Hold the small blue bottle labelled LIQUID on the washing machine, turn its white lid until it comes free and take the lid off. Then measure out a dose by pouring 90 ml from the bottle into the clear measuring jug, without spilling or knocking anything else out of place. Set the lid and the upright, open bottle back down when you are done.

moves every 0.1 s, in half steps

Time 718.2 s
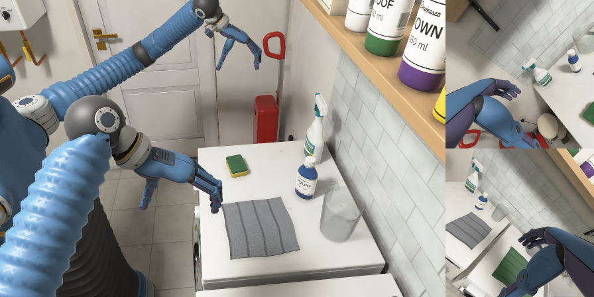C541 R477625353500600500600500509116t515473639i523611642m506611642r489611637e414628247 L510634517500600500400500491116t515527639i523389642m506389642r490388637e408649583

R498496500 L498496500
R498498500 L498498500
Re500498500 Le500500500
Re498494498 Le498496500
Re497490496 Le496490501
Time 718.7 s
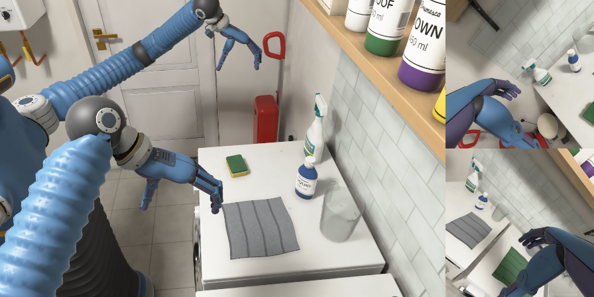C541 R477625353500600500600500509116t515473639i523611642m506611642r489611637e414627247 L510635517500600500400500491116t515527639i523389642m506389642r490388637e407648583

R496498501e495486495 Le492486502
Re493482493 L498500500e491484504
R498502498e491480494 L498504500e489484504
Re491478494 Le489480504
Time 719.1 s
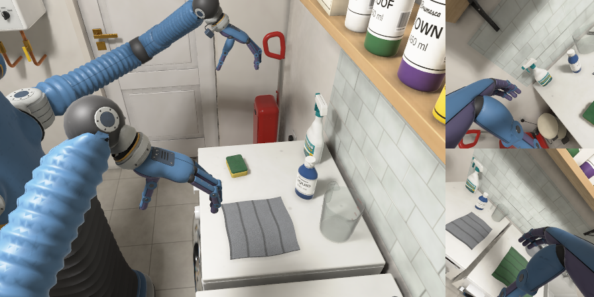C541 R477625353500600500600500509116t515473639i523611642m506611642r489611637e411623245 L510635517500600500400500491116t515527639i523389642m506389642r490388637e405644584

Re491474494 Le489476504
Re491474494 Le489476504
Re493476493 Le489478504
Re493474493 Le489478504
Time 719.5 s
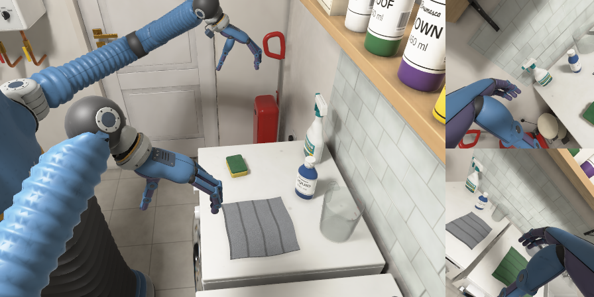C541 R477626353500600500600500509116t515473639i523611642m506611642r489611637e409618244 L510635517500600500400500491116t515527639i523389642m506389642r490388637e402639585

Re491472494 Le489474504
R496498501e493474495 L496498501e491476504
R496498501e495478497 L496498501e492480502
R498494500e495478497 Le494480501
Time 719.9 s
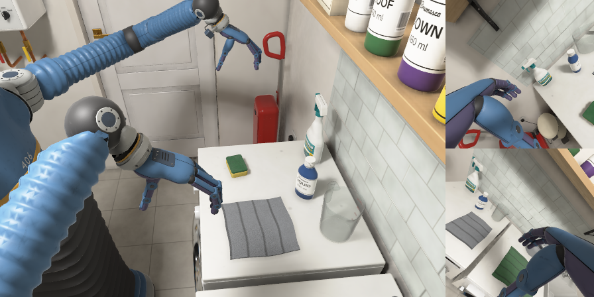C541 R477626353500600500600500509116t515473639i523611642m506611642r489611637e407612242 L510635517500600500400500491116t515527639i523389642m506389642r490388637e399633586

R498496500e497482496 L498496500e496484501
Re500490498 Le498490500
L498494498
hold
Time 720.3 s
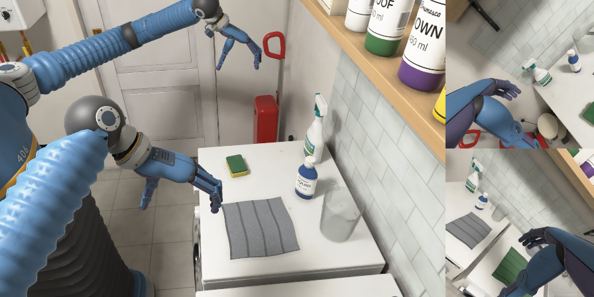C541 R477626353500600500600500509116t515473639i523611642m506611642r489612637e406609242 L510635517500600500400500491116t515527639i523389642m506389642r490388637e397630587

hold
R498492500
hold
hold
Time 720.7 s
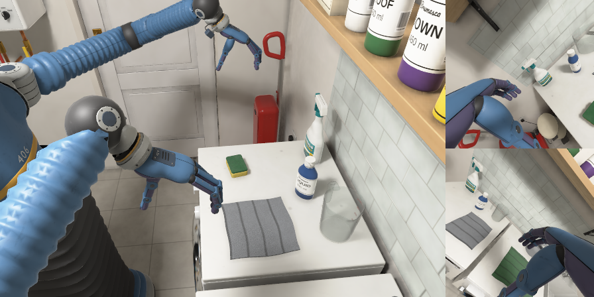C541 R477625353500600500600500509116t515473639i523611642m506611642r489612637e406609242 L510635517500600500400500491116t515527639i523389642m506389642r490388637e398630587

hold
R513502514500506498500t500503501i500497500m500497500r500497500 L502506491495496495500t500497501i500504500m500503500r500503500
R532508528500514498500t500506502i500493500m500493500r500493500 L509518482490492490500t500494502i500507500m500507500r500507500
R552516549497522496500t500509502i500491500m500490500r500490500e571482550 L517534474485486487500t500491502i500509500m500510500r500510500
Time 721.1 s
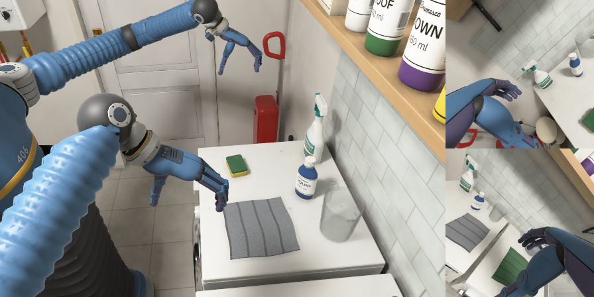C541 R482627357500600500600500502113t515478640i523605642m506606642r489606637e410608245 L511638514505600495401504487112t515522640i523395642m506395642r490394637e397632587

R565520563497526494500t500510501i500490500m500490500r500490500 L522542467478482482500t500492501i500510500m500510500r500510500
R574522569497530494500t500508503i500490500m500490500r500490500 L523548461475482478500t500494500i500505500m500505500r500505500
R575526571497532494500t500508501i500490500m500490500r500490500 L523554459475482478500t500495501i500505500m500505500r500505500
R575524571497532493500t500511500i500490500m500489500r500490500 L522552457475480478500t500496501m500502500
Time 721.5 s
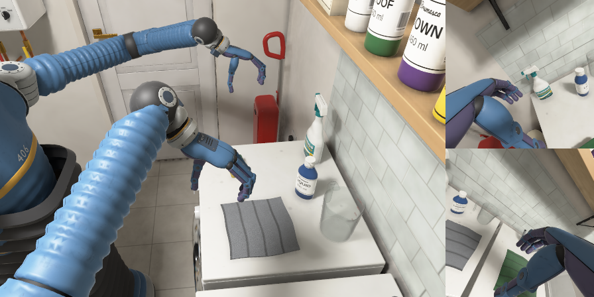C541 R498633371503600497598496480087t515490643i523592642m506592642r490592637e429605260 L518649505520596480405514472095t515513642i523404642m506403642r490403637e396640587

R575522571497532493500t500512499i500490500m500489500r500490500 L522550457475480478500t500489502i500506500m500503500
R576524569497532493500t500504499i500489500m500490500r500490500 L522550455475480478500t500501500i500501500m500501500r500501500
R576524569497530493500t500503500i500495500m500495500r500495500 L524552455475480478500t500497500i500503500m500503500e507554484
R577524571497530494500t500504498i500495500m500495500r500495500e570490609 L524554455475480478500t499504500i500499500m500501500e508558480
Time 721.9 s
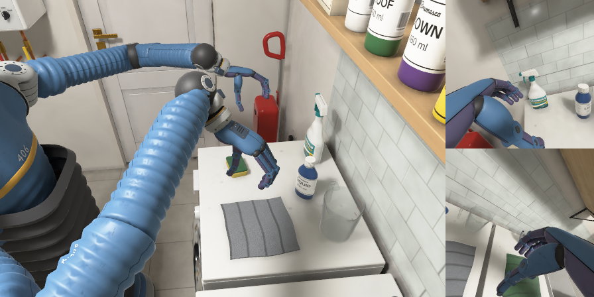C541 R515639386506600494591492458070t515496643i523581642m506581642r490582637e446604280 L525660495539586468414522455087t515509643i523407642m506406642r490404637e396651585

R577524571497532494500t500507499i500496500m500496500r500496500e558460613 L524552455475480478500i500499500e512566475
R576524569497532493500e547436617 L523552453475480476500t500502499i500498500e514572469
R576524567497532493500t500504501e544452622 L523554453477478478500t500501499
R576520569497532493500t500501501i500499500m500499500e541462629 L525554450477480478500t500501500
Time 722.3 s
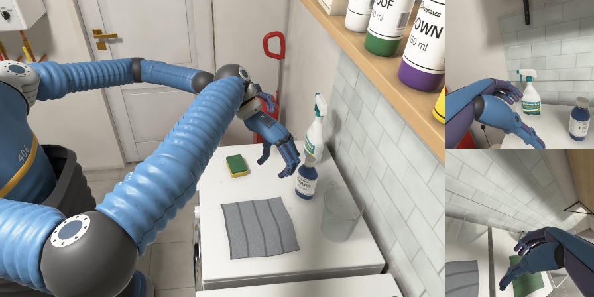C541 R532645401507599490578488438059t515503643i523577642m506577642r490578637e456594304 L531671486557573461425525438092t515513642i523406642m506406642r490404637e399665579

R578524568497532493500t500506501i500496499m500498499e535462638 L527556450475480478500
R578522566497530493500t500502500i500501500m501500500e530470643 L531562449475480478500
R578524566497530493500i500499500m500499500 L535564447475478478500
R578520566498532492500i500502500m500501500 L540566441477478478500
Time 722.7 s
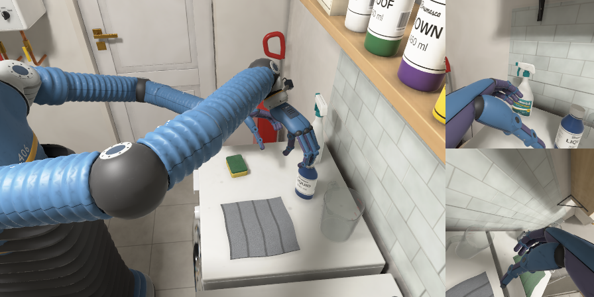C541 R549651415508599485561483423055t515505644i523576642m506576642r490578637e463589333 L539684475572555459439522424093t515513643i523405642m506406642r490404637e402684567

R578524566499532494500i500501500 L543572439477480478500e521598406
R571522560497528494500m500501500 L547576438480482479500e520590402
R559518554497524493500 L550572442480484481500e521580400
R542512539499518494500 L547564446483486485500e521566406
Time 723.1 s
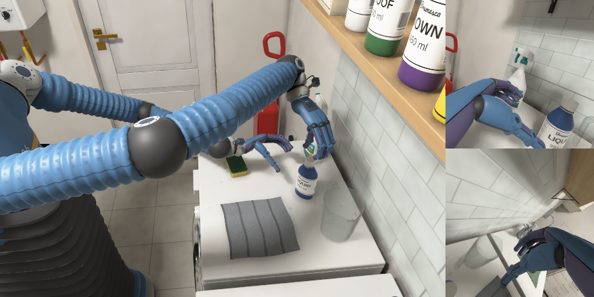C541 R564656428508598481544480412057t515505644i523577642m506577642r490578637e467597362 L551699463584538461452517414093t515514643i523405642m506406642r490404637e406702547

R527508525499512496500 L540554456488488488500e519550419
R514500510 L530538466492490491500e517532438
L520524476495494493500
L510510486
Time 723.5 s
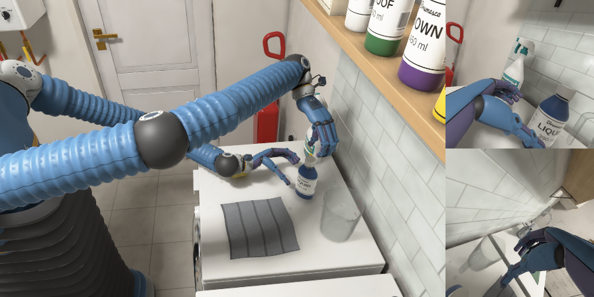C541 R567657430508598481540479411057t515505644i523577642m506577642r490578637e466601372 L557707457588531464458515411093t515514643i523405642m506406642r490404637e409710535

hold
hold
L498496500
hold
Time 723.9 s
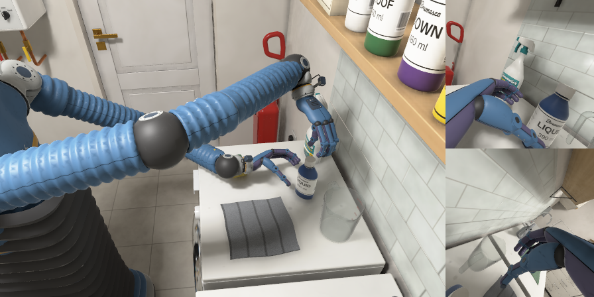C541 R567657431508598481540479411057t515505644i523577642m506577642r490578637e466601372 L557708457588531464458515410093t515514643i523405642m506406642r490404637e409711534

hold
L498494498
R495494495 L497492496
R495492495 L497492496
R497494494
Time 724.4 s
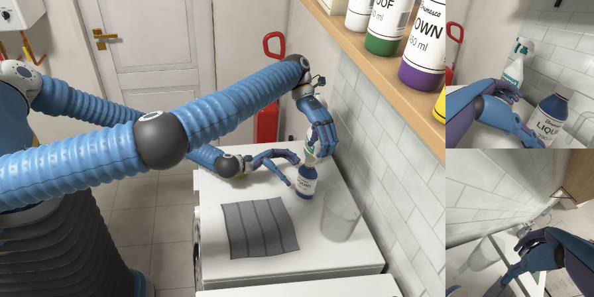C541 R567656430508598481540479411057t515505644i523577642m506577642r490578637e466600371 L557707456588531464458515410093t515514643i523405642m506406642r490404637e409711534

hold
hold
L513500485t500499501
L529502470
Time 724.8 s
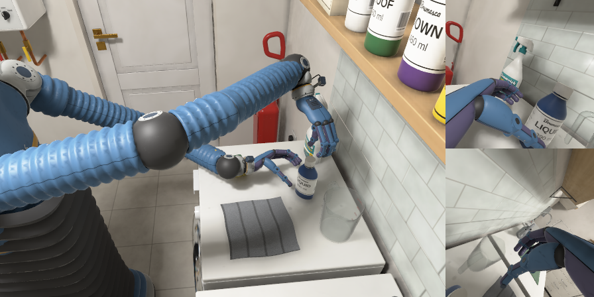C541 R567656430508598481540479411057t515505644i523577642m506577642r490578637e466600371 L559707455588531464458515410091t515512644i523405642m506406642r490404637e410711532

L544504453t500499500e540496443
L551508447t500499500i500502500m500502500r500502500e545492436
L546504452t500495498i500505500m500505500r500505500e541492439
L536504463t500495498i500505500m500505500r500505500e533492449
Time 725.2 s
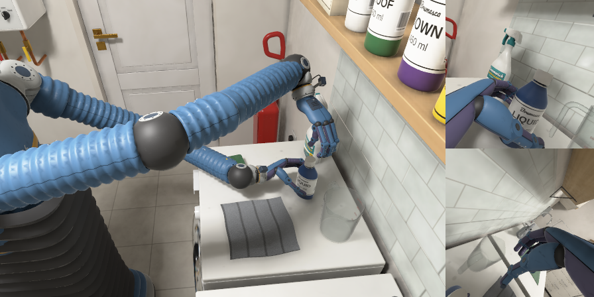C541 R567656430508598481540479411057t515505644i523577642m506577642r490578637e466600371 L569710445588531464458515410083t515508643i523409642m506409642r490408637e418710521

L527502470i500505500m500505500r500505500e527492458
L522500475t500500499i500505500m500505500r500505500e522494465
Li500505500m500505500r500505500e514498477
L503498495t500496499i500505500m500505500r500505500
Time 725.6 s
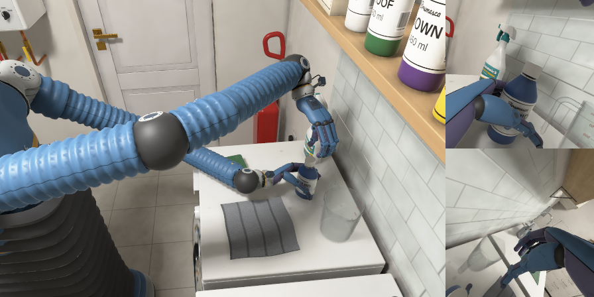C541 R567656430508598481540479411057t515505644i523577642m506577642r490578637e466600371 L573711441588531464458515410077t515507642i523415642m506416642r490414637e421709515

Lt500496500i500505500m500505500r500505500
Lt500496500i500505500m500505500r500505500
Lt500496501i500505500m500505500r500505500
L497496496t500495501i500505500m500505500r500505500
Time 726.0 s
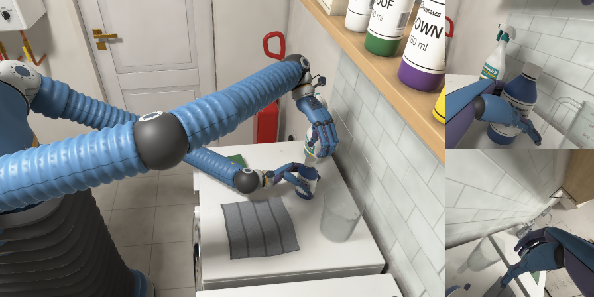C541 R567656430508598481540479411057t515505644i523577642m506577642r490578637e466600371 L573710441588531464458515410065t515502642i523422642m506422642r490421637e421709515

Lt500495501i500505500m500505500r500505500
R498498500 Li500505500m500505500r500505500
R499504516 Lt500495501i500499500m500505500r500505500
R503516536e497544560 Lt500495500m500505500r500505500
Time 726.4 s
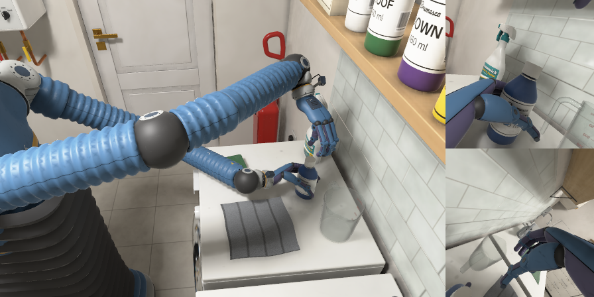C541 R567657433508598481540479411057t515505644i523577642m506577642r490578637e466601373 L573710441588531464458515410054t515496644i523425642m506429642r490426638e421709515

R507534558e494578585 L498496498t500500499m500505500r499500500
R509552566500502498500e486586605 Lt500499500i500501500m500501500r500501500
R505564558e481576601 Lt500488502i500508499m500503499r500503499
R502564542 Lt501475503i499514497m500506498r500505499
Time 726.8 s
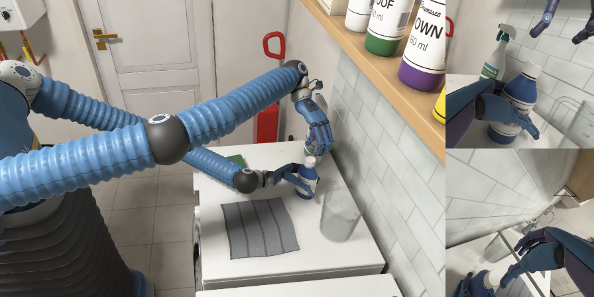C541 R570669445508598481539479410057t515505644i523577642m506577642r490578637e464615390 L573711441588531464458515410048t515493644i523428642m506431642r489426638e421709515

R500550520 Lt501465501i499517495m500509496r500506498
R497534507 L497494496i499511497m500510496r500507498
R498516498502500500500 Lt500468499i499512498m500512496r501508498
hold
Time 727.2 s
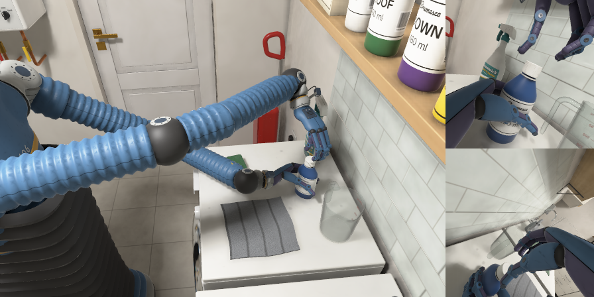C541 R570676448508598481539479410057t515505644i523577642m506577642r490578637e463621396 L573710441588531464458515410041t515488645i522431640m506432642r490426638e421709515

hold
L498496498
R495496497
hold
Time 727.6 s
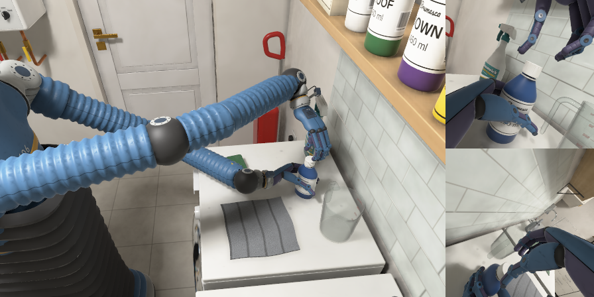C541 R570676448508598481539479410057t515505644i523577642m506577642r490578637e463621396 L573710441588531464458514410041t515488645i522431640m506432642r490426638e421709515

R495504497
R495518497
R493528497
R493534497
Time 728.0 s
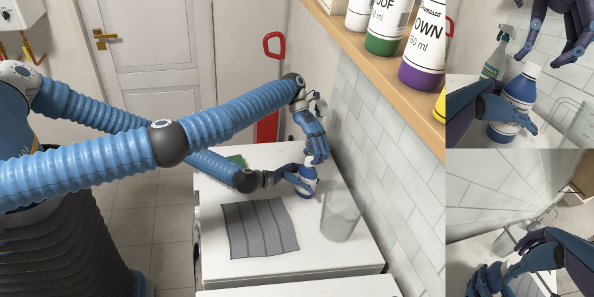C541 R570681448508598481539479410057t515505644i523577642m506577642r490578637e463623396 L573710441588531464458514410041t515488645i522431640m506432642r490426638e421709515

R495530497t500503500i500497500m500497500r500496500
R495524497t500504500i500495500m500495500r500495500
R495514497502498500500t500505500r500495500 Lt501470499i499511498r500508498
Rt500505500i500495500m500495500r500495500
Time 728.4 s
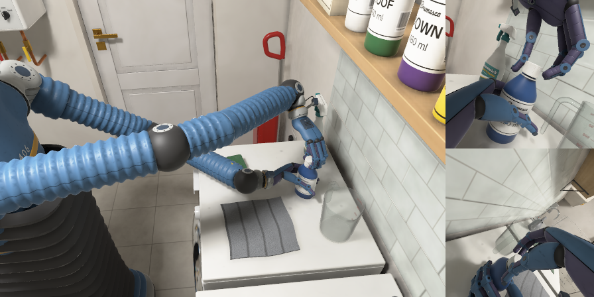C541 R570686448508598482540480411047t515511644i523572642m506572642r490573637e463626396 L573710441588531464458515410041t515488645i522431640m506432642r490426638e421709515

R495498495500500500500t500505500i500495500m500496500r500495500
Rt499499500i500495500m500496500r500495500
Ri500495500m500496500r500495500
Ri500495500m500496500r500495500
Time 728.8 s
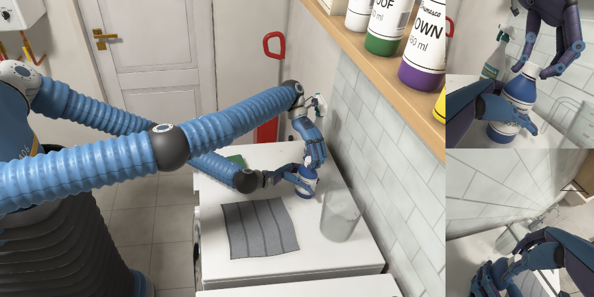C541 R570686448508598481540480411041t515510644i523565642m506567642r490566637e463626396 L573710441588531464458515410041t515488645i522431640m506433642r489426638e421709515

Ri500495500m500495500r500495500
Ri500495500m500501500r500495500
R495496497i500495500m500501500r500495500
Ri500495500r500495500
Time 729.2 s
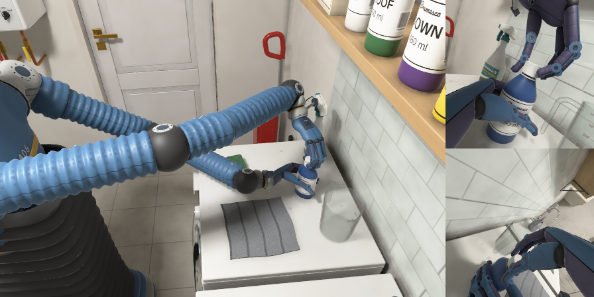C541 R570686448508598481540480411038t515510644i523560643m506566642r490559637e463626396 L573710441588531464458515410041t515488645i522431640m506433642r489426638e421709515

Rt500507501i499497499m500497500r500498500
Rt501521501i498491496m500494498
Rt501533500i498485493m500491496 Lt501471500i500510499
Rt501533499i498482492m500490496
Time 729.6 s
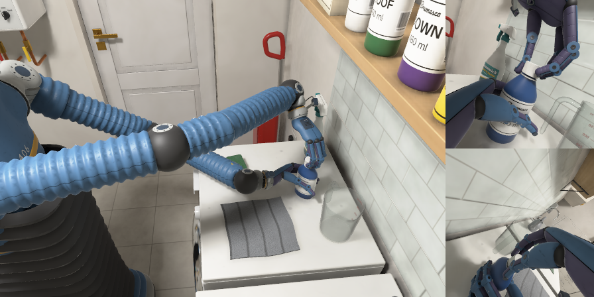C541 R570686448508598481540479411029t516519645i523560642m506566642r490558638e463626396 L573710441588531464458515410041t515488646i523431641m506433642r489426638e421709514

R495496497500496500500t500520500i498485494r500496498
R495496497502490500500t499514500i497486494m500490496r500495498
R495498495502482500500e512514467
R495496495502476500500m500490496r500497499
